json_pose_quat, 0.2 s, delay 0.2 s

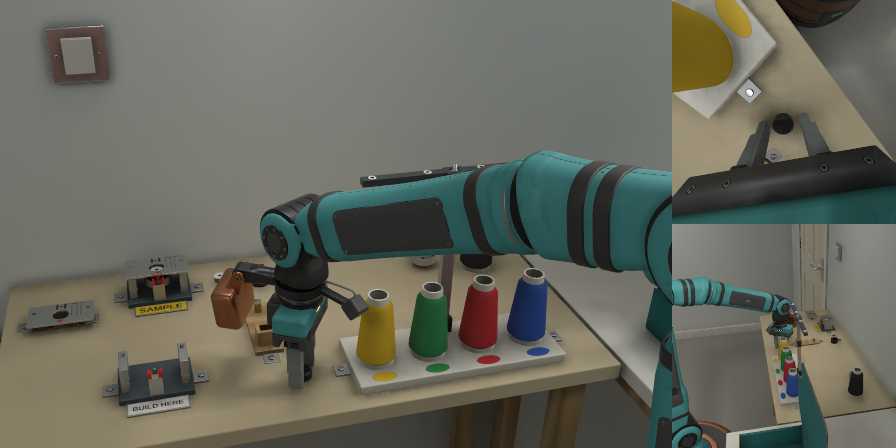R 602 122 18, 0 0 -100, -67 74 0, 42. Camera -184 581 734, 74 -48 -47, -54 -84 1
{"arm": {"position": [0.602, 0.122, 0.018], "rotation": [0.002, 0.358, -0.934, -0.002], "gripper": 0.042}}

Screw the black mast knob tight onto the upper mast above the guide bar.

{"arm": {"position": [0.602, 0.123, 0.016], "rotation": [0.003, 0.358, -0.934, -0.002], "gripper": 0.019}}
